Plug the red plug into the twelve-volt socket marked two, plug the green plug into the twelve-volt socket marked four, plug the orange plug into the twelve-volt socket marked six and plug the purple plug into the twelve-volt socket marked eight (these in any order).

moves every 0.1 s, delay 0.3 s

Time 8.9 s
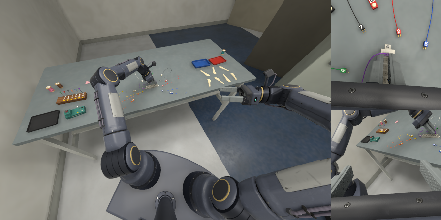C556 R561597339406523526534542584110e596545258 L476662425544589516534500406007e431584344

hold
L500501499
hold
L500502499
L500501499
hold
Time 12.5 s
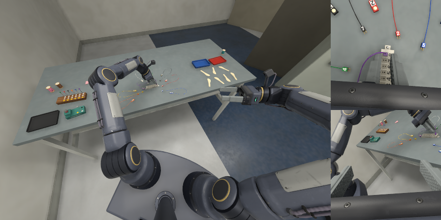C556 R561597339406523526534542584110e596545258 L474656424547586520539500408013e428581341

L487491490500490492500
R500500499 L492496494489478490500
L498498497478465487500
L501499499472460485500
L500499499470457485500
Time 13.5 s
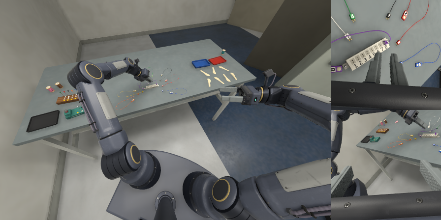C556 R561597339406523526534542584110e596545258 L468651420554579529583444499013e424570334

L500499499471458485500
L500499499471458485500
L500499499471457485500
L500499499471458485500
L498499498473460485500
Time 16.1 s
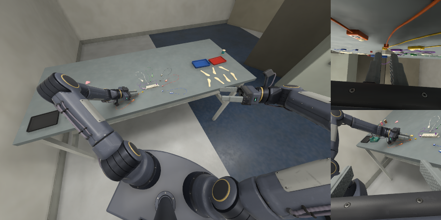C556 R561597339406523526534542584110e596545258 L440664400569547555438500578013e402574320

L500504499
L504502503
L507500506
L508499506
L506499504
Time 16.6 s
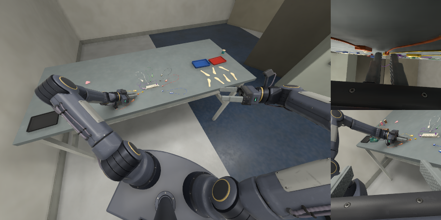C556 R561597339406523526534542584110e596545258 L438667398569547555437500578013e401576320

L504499502
L503499501
hold
L501499500
hold
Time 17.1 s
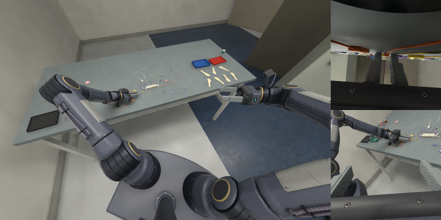C556 R561597339406523526534542584110e596545258 L441667401569547555437500578013e402576321

hold
L500499499500500500497
hold
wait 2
L501499499500500500497
hold
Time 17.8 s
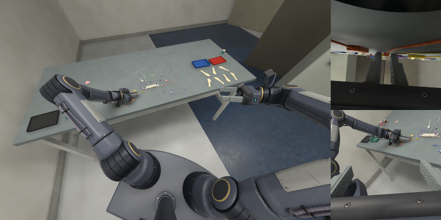C556 R561597339406523526534542584110e596545258 L442667401569547555437500578011e402577322

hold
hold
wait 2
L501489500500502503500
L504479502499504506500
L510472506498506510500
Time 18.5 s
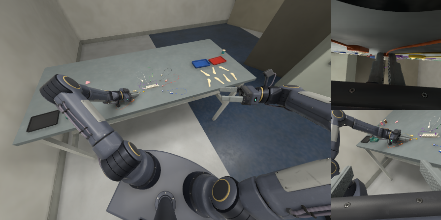C556 R561597339406523526534542584110e596545258 L442667401569547555437500578007e402577322

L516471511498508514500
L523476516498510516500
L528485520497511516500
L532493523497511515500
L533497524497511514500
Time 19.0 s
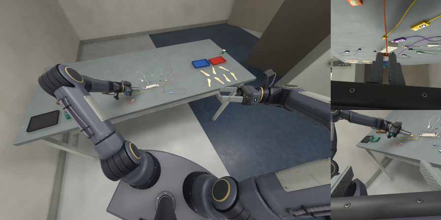C556 R561597339406523526534542584110e596545259 L448655406564562545448492585008e414564323

L531500521497510513500
L523501516500510511500
L514500509510521512500
L504499503521532513500
L499499499526537513500
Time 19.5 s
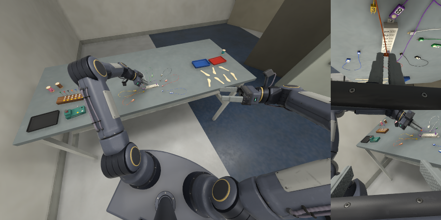C556 R561597339406523526534542584110e596545258 L463654417555578530469486594007e432565333

L499499498527538514500
L500499499526539514500
L501499499526540514500
L500500499526539514500
L500499499527539513500
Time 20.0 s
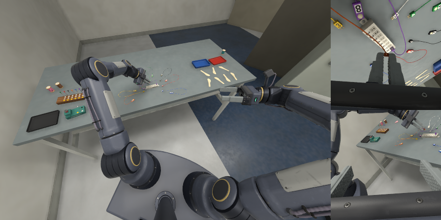C556 R561597339406523526534542584110e596545258 L465654418553579529537447576007e428567334

L500499499527540513500
L499499499527539514500
L500499499527539514500e486508498
L500499499527539514500
L500499499526538514500
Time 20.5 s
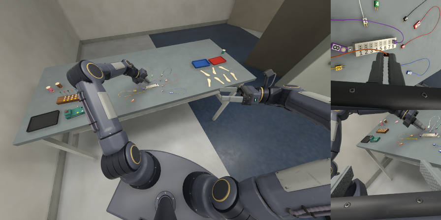C556 R561597339406523526534542584110e596545258 L464654418554579529583444502007e423570333

L501499499526539514500
L500499499527539513500
L500499500525537513500
L505501502515525511500
L510504506504514508500
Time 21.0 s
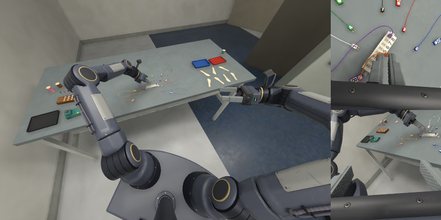C556 R561597339406523526534542584110e596545258 L464654419554579529564483425007e416575332

L513508508498509508500
L513512508497509509500
L510513506497508508500
L506512504498506507500
L502509501499504504500
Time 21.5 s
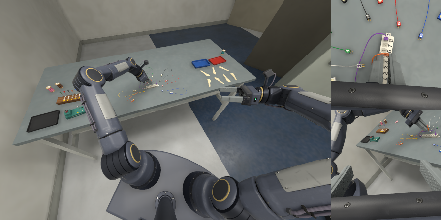C556 R561597339406523526534542584110e596545258 L469657422548586520539500408007e423580339

L501505499
L500502499
L500500499
hold
hold
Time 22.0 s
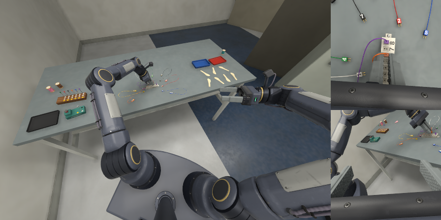C556 R561597339406523526534542584110e596545258 L471662423543589515533500406007e427584342

L500500499
L499501499
L499502499
hold
L500501499
L500501499
L500501499
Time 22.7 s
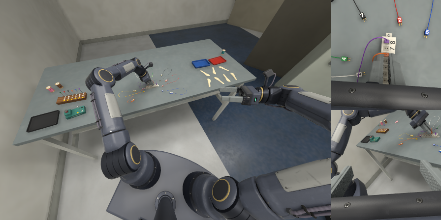C556 R561597339406523526534542584110e596545258 L471663423544589515533500406007e427584342

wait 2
L500501499
hold
L500503499
L500505499
L500506499
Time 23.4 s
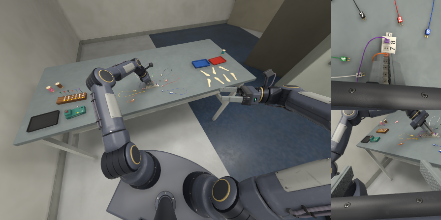C556 R561597339406523526534542584110e596545258 L471663423544589516533500406007e427584343

L500505499
L500504499
L500502499
hold
hold
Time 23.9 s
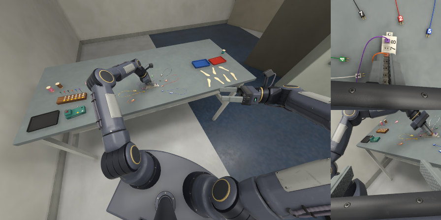C556 R561597339406523526534542584110e596545258 L471665423544589515533500406007e427585343

L500501499
L500500499
L500499499
hold
hold
L500499499500500500509
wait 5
L500492499
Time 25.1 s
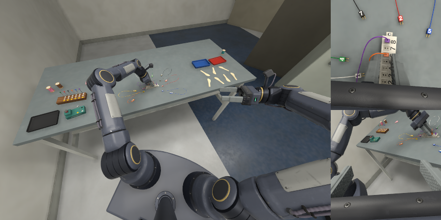C556 R561597339406523526534542584110e596545258 L471665423544589515533500406016e427585343

L500485499500498500500
L500480500499494501500
L500480500498490501500
L499481501498486501500
L498484503498483501500
L497487505497481502500
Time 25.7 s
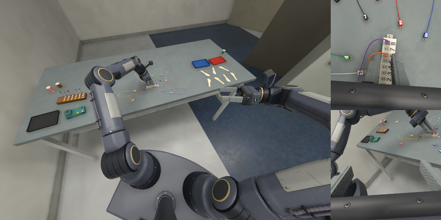C556 R561597339406523526534542584110e596545258 L471658424542589517541499409016e428580341

L497490506497481502500
L497492508498481502500
L496494508497482502500
L495495509497482501500
L495497510497481501500
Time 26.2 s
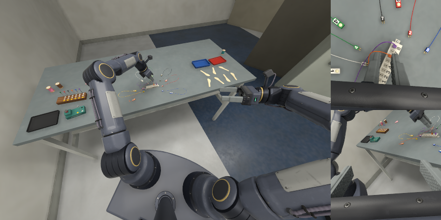C556 R561597339406523526534542584110e596545258 L469652427532591525568497427016e433573339

L495499510497481502500
L495499510497482502500
L495500510498482502500
L494501510498482502500
L495503510497481502500
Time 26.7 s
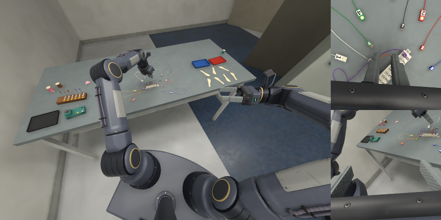C556 R561597339406523526534542584110e596545258 L466651433519594529590495457016e440573341

L495504509497482501500
L496507508498482501500
L495510507498482502500
L497513506497481502500
L497516505497481502500
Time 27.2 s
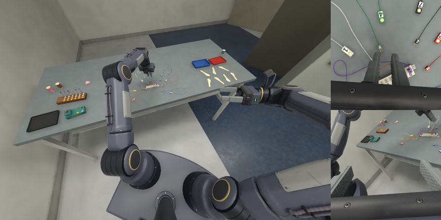C556 R561597339406523526534542584110e596545258 L464653438508595529599496487016e448578345

L498519504498483502500
L499520502498484501500
L499516500498488501500
L499510499499493501500
L499504499
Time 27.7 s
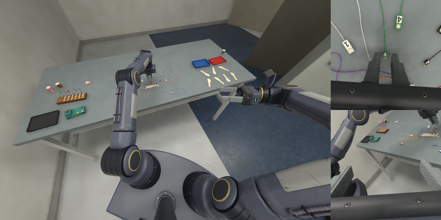C556 R561597339406523526534542584110e596545258 L462662441496597524598499520016e456589350

hold
hold
hold
L500502500
L500504501500499499500
L500506500
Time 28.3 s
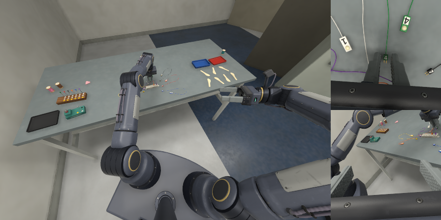C556 R561597339406523526534542584110e596545258 L462665441494597523597500526016e457592351

L499505499
L500505498
hold
L500501499
hold
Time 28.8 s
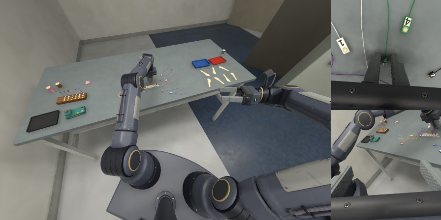C556 R561597339406523526534542584110e596545258 L462668442494597523596500527016e457595351

L499499499501500500491
hold
L500498498500500500500
hold
hold
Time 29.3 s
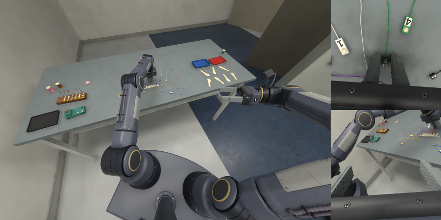C556 R561597339406523526534542584110e596545258 L462668442494597524596499527016e457594351

hold
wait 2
L500499498501495499500
L501498498501489498500
L502497498501485497500
L502497498501483497500
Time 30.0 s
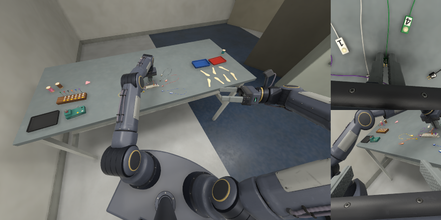C556 R561597339406523526534542584110e596545258 L462668442494597523596499527007e457594351

L501497498501481497500
L502498498501481496500
L502499498502481496500
L502499498502481496500
L502498498501481496500
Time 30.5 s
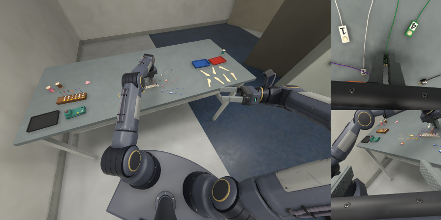C556 R561597339406523526534542584110e596545258 L463667441492597523584494554007e459594351

L502499497501482496500
L502499497501482497500
L502498498502482497500
L502499498501481496500
L502499498501481496500
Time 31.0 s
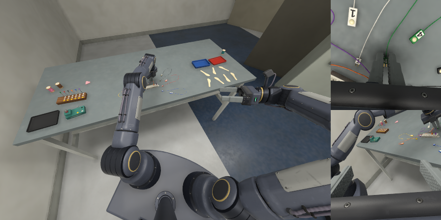C556 R561597339406523526534542584110e596545258 L465667441491597523560487579007e461593351

L502499498501482496500
L502498498502482496500
L502499498502481497500
L502499497501481497500
L502499497501482496500
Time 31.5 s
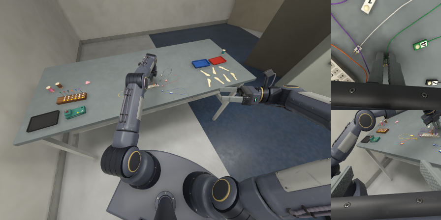C556 R561597339406523526534542584110e596545258 L466667440490597522529482594007e463594351

L501499498502482496500
L502500498502482496500
L502500498501482497500
L502500498501481497500
L502500498501482496500
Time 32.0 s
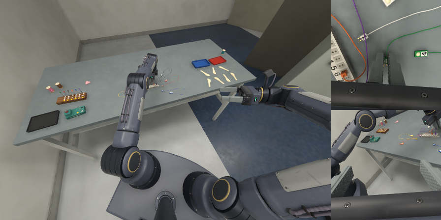C556 R561597339406523526534542584110e596545258 L467667440489597521491478597007e464594351

L502501498501484496500
L501501498501487497507
L500500498501492499500
hold
hold
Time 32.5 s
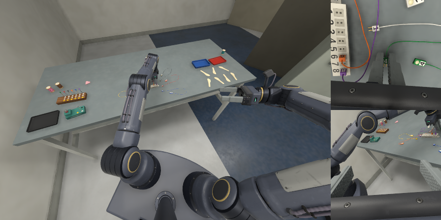C556 R561597339406523526534542584110e596545258 L468668440489598519462478590007e466596351

hold
hold
hold
hold
hold
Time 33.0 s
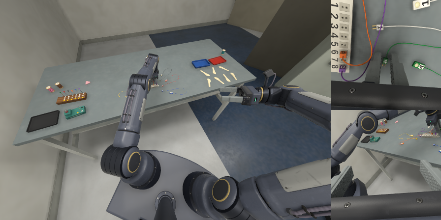C556 R561597339406523526534542584110e596545258 L468668439489597519458478588014e466596351

hold
hold
hold
L500499499501501495500
L500499499502502490500
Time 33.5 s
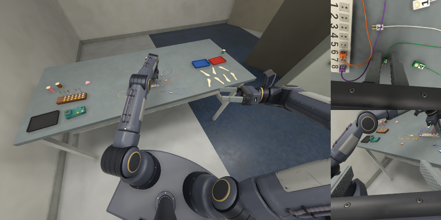C556 R561597339406523526534542584110e596545258 L468668439489597519458478588014e466596351

L499499498503503485500
L500499498503504483500
L501498499503504482500
L501498499504504482500
L501498499504503482500
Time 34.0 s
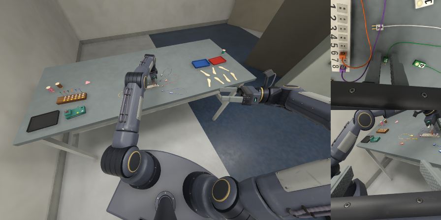C556 R561597339406523526534542584110e596545258 L468668439505597522458482589014e458590350

L501498499503503482500
L500499499503504482500
L500498499504504482500
L501498499504504482500
L501498499504504482500
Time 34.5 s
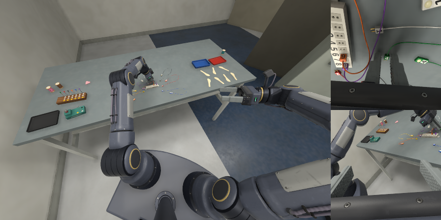C556 R561597339406523526534542584110e596545258 L469667439537589527459490591014e443590349

L501498499503504482500
L501498499503504481500
L501498499504504481500
L501498499504503482500
L501498499503503485500
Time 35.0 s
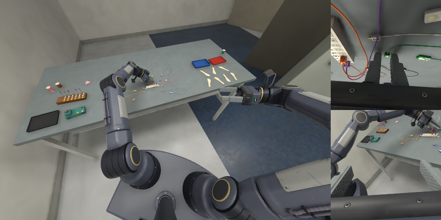C556 R561597339406523526534542584110e596545258 L470667440568568529464497593014e431601349

L501499499502503487500
hold
L500499498501500497500
hold
L500499499500500500500
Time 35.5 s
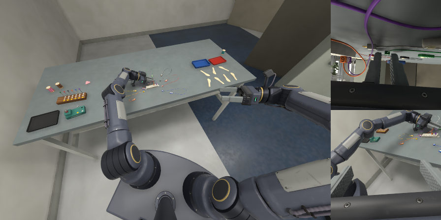C556 R561597339406523526534542584110e596545258 L470667440583548528468501595014e429615349

hold
hold
hold
hold
L500498498
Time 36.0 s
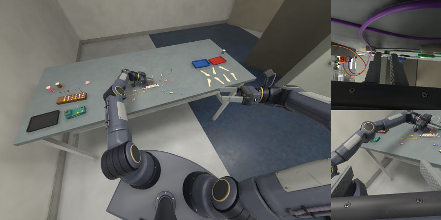C556 R561597339406523526534542584110e596545258 L470667440584547528468500595014e429615349

hold
hold
L501499498
hold
hold
L500499499
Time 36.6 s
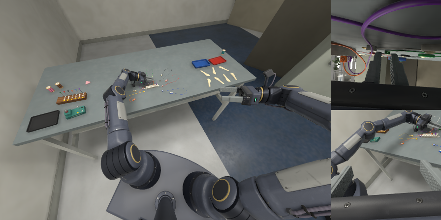C556 R561597339406523526534542584110e596545258 L470666440584547528468500595014e428615349

L499500500
L500501499
L500501499
hold
hold
hold
